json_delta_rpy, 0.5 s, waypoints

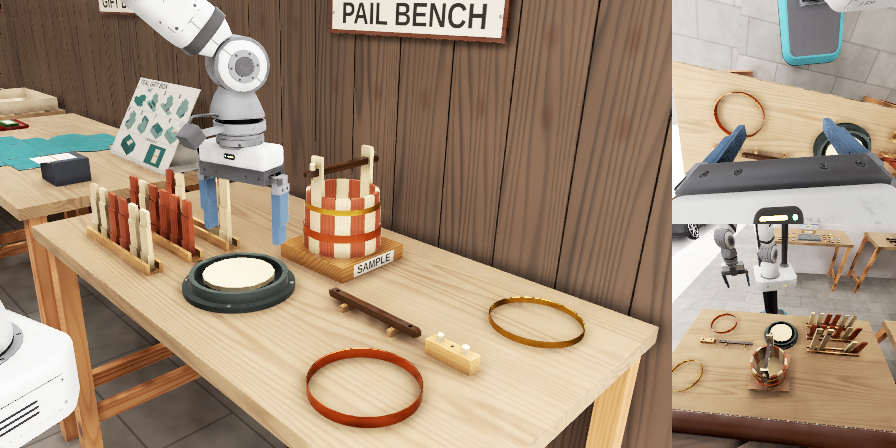R 361 -230 252, 0 0 -100, 0 100 0, 110. Base. Camera -257 -728 547, 82 46 -35, 50 -87 1

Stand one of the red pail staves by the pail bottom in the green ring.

{"arm": {"position": {"x": 2.1, "y": 2.0, "z": -0.2}, "rotation": {"roll": 0.0, "pitch": 0.1, "yaw": 0.0}}, "base": {"forward": 41.4, "left": 3.4, "turn_left": 8.5}}
